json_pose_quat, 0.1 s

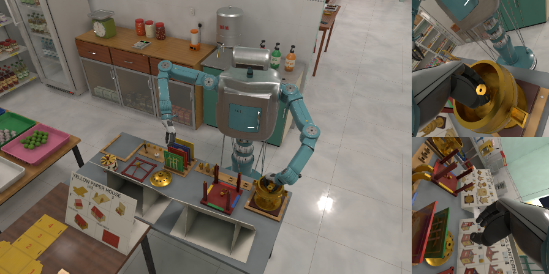R 431 -394 247, 38 -13 -92, 68 71 18, 28, tips 15 25 124, 20 68 125, 4 68 125. L 504 231 128, 1 0 -100, 62 78 1, 24, tips 16 -29 123, 21 -67 125, 4 -68 125. Base. Camera 1635 196 1404, -73 -22 -64, -28 96 -1
{"right": {"position": [0.431, -0.394, 0.247], "rotation": [0.204, 0.378, 0.903, 0.015], "gripper": 0.028, "thumb": [0.015, 0.025, 0.124], "index": [0.020, 0.068, 0.125], "middle": [0.004, 0.068, 0.125]}, "left": {"position": [0.504, 0.231, 0.128], "rotation": [0.006, 0.328, 0.945, 0.001], "gripper": 0.024, "thumb": [0.016, -0.029, 0.123], "index": [0.021, -0.067, 0.125], "middle": [0.004, -0.068, 0.125]}, "base": [0.000, 0.000, 0.000]}

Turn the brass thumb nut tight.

{"right": {"position": [0.432, -0.394, 0.248]}, "left": {"position": [0.506, 0.231, 0.128], "rotation": [0.001, 0.529, 0.849, 0.004], "gripper": 0.010, "thumb": [0.016, -0.032, 0.122], "index": [0.021, -0.065, 0.124], "middle": [0.004, -0.067, 0.124]}}
